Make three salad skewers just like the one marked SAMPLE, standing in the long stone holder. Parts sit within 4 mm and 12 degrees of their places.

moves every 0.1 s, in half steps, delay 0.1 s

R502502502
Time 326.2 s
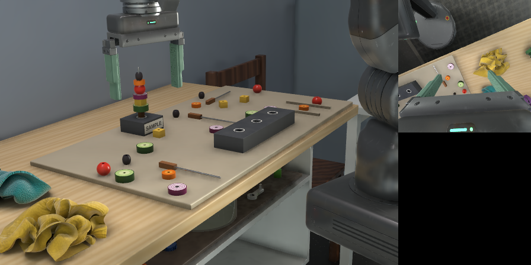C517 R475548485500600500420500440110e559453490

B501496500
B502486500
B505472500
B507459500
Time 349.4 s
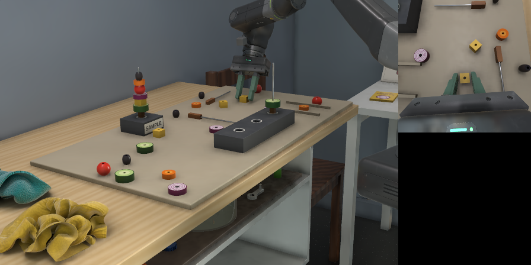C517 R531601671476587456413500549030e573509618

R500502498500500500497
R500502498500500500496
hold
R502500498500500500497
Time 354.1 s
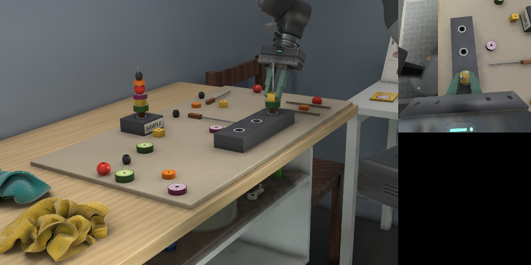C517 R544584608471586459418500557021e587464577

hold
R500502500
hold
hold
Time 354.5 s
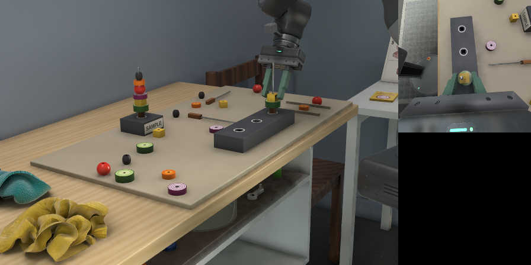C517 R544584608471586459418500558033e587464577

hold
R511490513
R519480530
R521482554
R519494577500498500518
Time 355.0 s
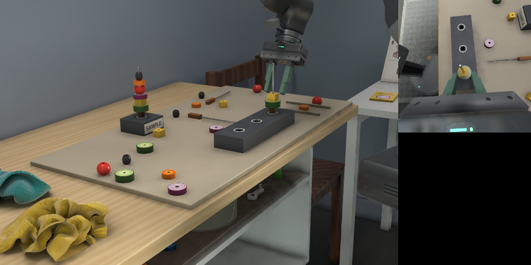C517 R546581612471587459418500558033e589464578

R508514590500496500500
R498530593
R494534583502496500500
R496530571
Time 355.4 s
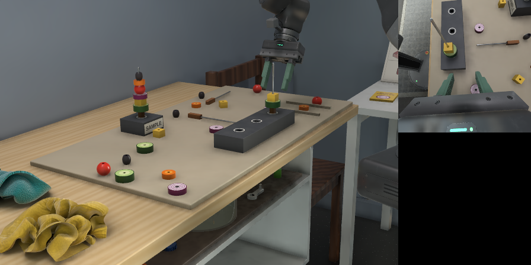C517 R548586634472587458417500555051e586474593

R499528550500498500500
R499526532
R497520514
R500512502
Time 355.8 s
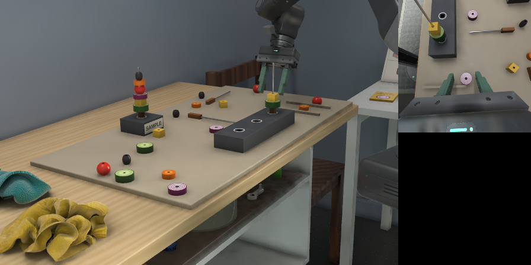C517 R547590642473586457416500554051e584479600

hold
hold
hold
R500512498502500500497
R500526498502500500496
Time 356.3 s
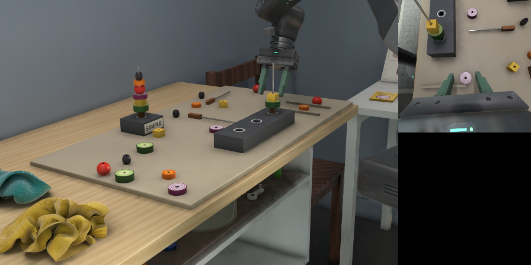C517 R547591642473587458416500554051e584481601

R500538498
R500542498
R500536498500500500497
R502526498
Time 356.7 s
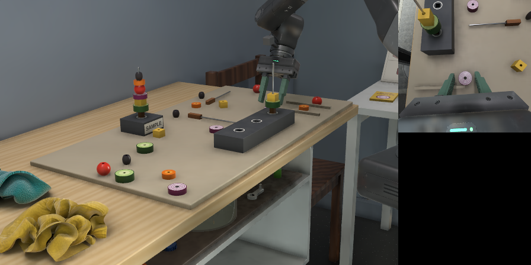C517 R547598642473587458416500554047e582484603

hold
hold
hold
R500502498500500500497
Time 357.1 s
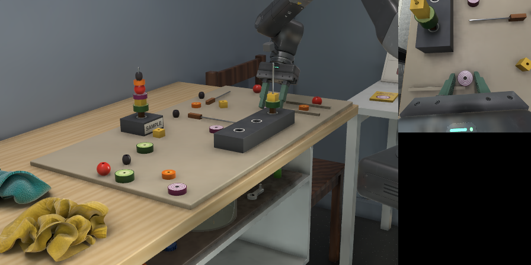C517 R547602642473587458416500554044e582485605

R500502498500500500496
hold
R500500500500500500497
hold
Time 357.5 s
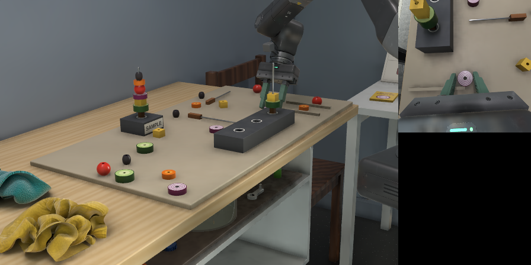C517 R547602642473587458416500554040e582485605

R502502498500500500497
hold
hold
R500502498
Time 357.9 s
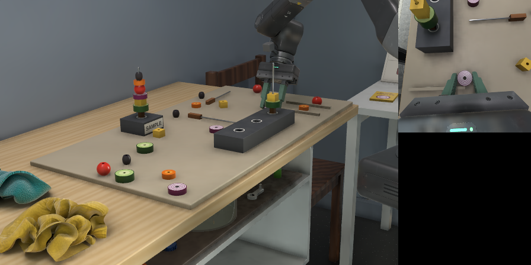C517 R547602642473587458416500554035e582486605

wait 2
R500482496
R499458492
R500432482
R499416470
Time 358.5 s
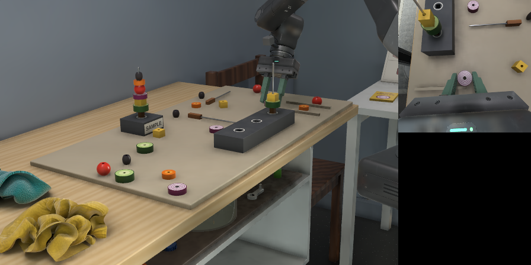C517 R547595641473587458416500554035e583483603

R496410456
R495410446
R497410442
R497412442
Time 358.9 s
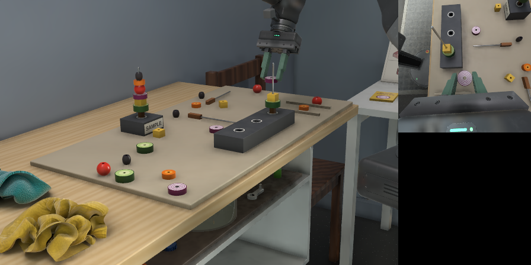C517 R546575632473587458416500554035e587470589

R496416438
R496424432
R496444430
R496468432
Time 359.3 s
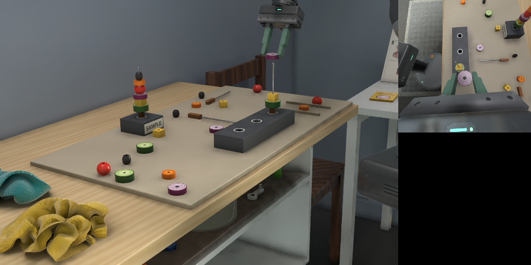C517 R545558618473587458416500554035e594460573

R495494446
R497514464
R501518484
R501512494
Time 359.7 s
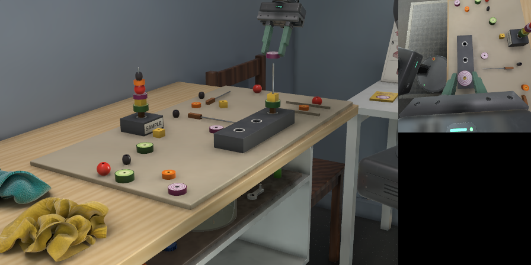C517 R544557608473587458416500554035e597456564

R500506498
hold
hold
R502502500
hold
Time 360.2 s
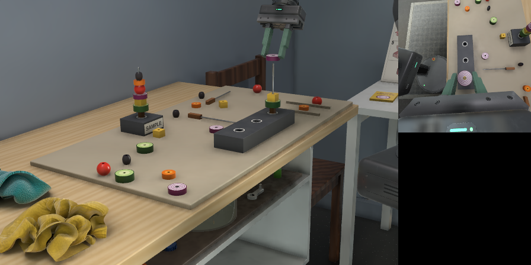C517 R544558608473587458416500554035e597456565

hold
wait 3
R502510498
R502518498
R502522500
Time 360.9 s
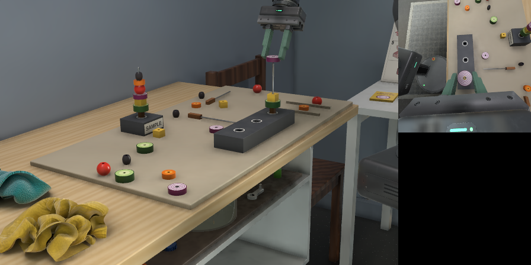C517 R544560608473587458416500554035e596457565

R502528500
R502544498
R502558498
R500564500
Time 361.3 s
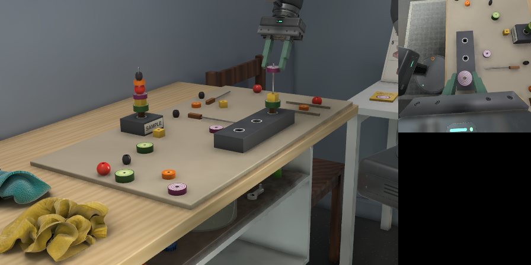C517 R544569608473587458416500554035e593459570

R502564500
R502550498
R502532498502500502513
R502516498
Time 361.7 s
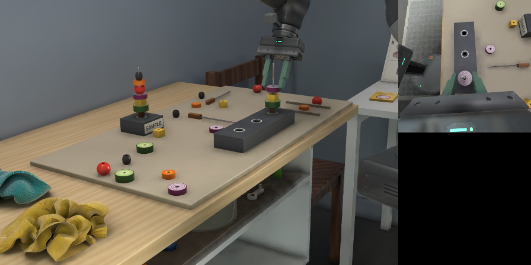C517 R544579608473587458416500554035e589462574

R502506498500500500500
hold
hold
hold
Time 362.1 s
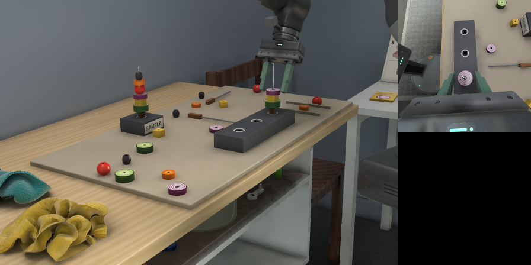C517 R544580608473587458416500554048e588463575

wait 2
R509490513
R521480532
R537480551
R552490566500500500496
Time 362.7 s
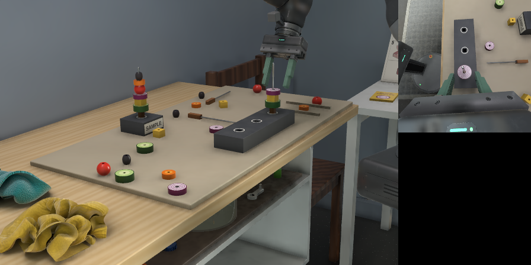C517 R549576614473587458416500554048e591463577

R563508575
R565522578
R567530578
R567532576
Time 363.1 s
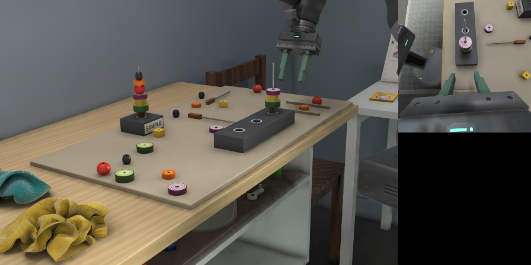C517 R563580631473586458416500554044e595468589

R567530576
R565530574
R558528567
R549524558
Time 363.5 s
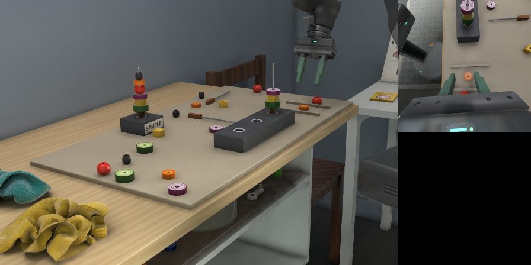C517 R576585646473586458416500554044e599474599

R538522541
R524524526
R511518511
R502512502
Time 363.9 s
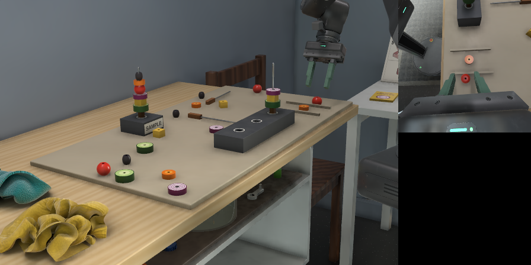C517 R583590654473586458416500554044e602480608

hold
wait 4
R500500496
hold
R498500496
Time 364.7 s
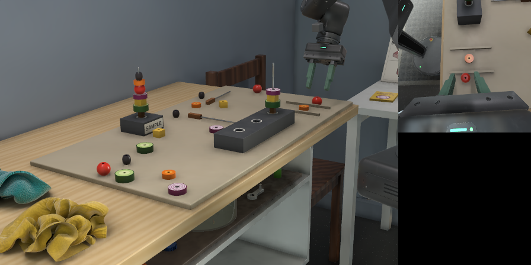C517 R583591654473587458416500554044e602481608

hold
hold
R500514498500500500497
R500526498500500500496
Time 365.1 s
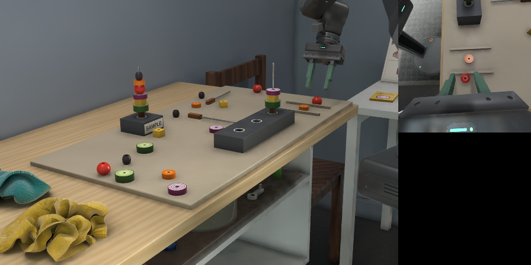C517 R583592654473587458416500554044e602481609

R500538498
R500544498
R500538498
R500524498502500500497
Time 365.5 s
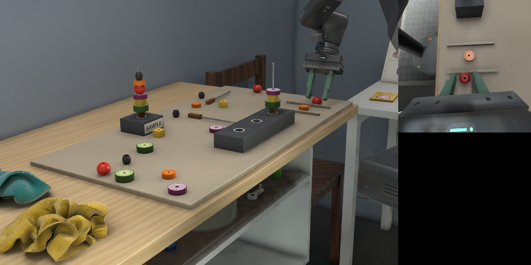C517 R583599654473586458416500554040e601485612

R500512496
hold
hold
R500500498500500500497
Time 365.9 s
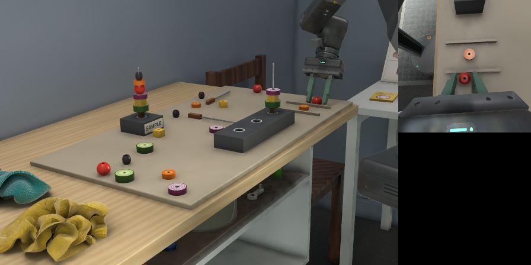C517 R583601654473587458416500554037e600486613

R500500498500500500496
hold
R500500498500500500497
hold
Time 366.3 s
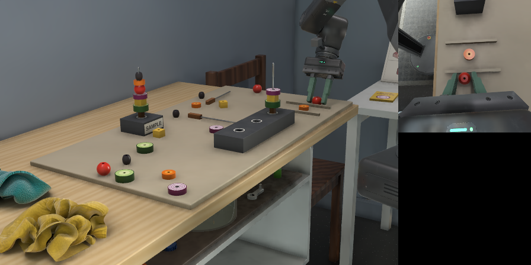C517 R583601654473587458416500554030e600486613

R500502498500500500497
hold
hold
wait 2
R500482498
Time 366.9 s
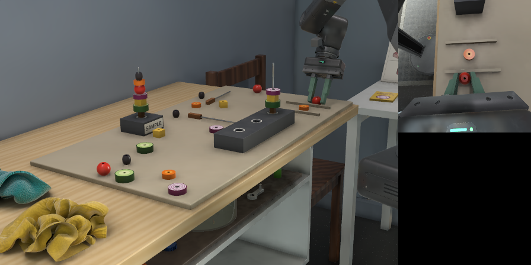C517 R583601654473587458416500554028e600486613

R498458496
R493432489
R486418477
R475412466
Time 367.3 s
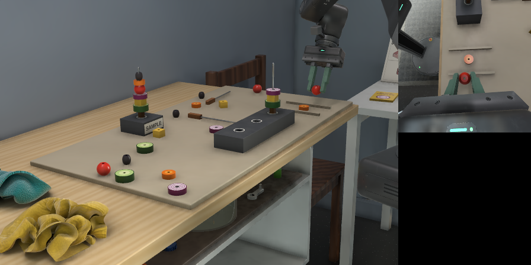C517 R582590653473587458416500554028e601481609

R466414455
R457422444
R450432438
R448440432
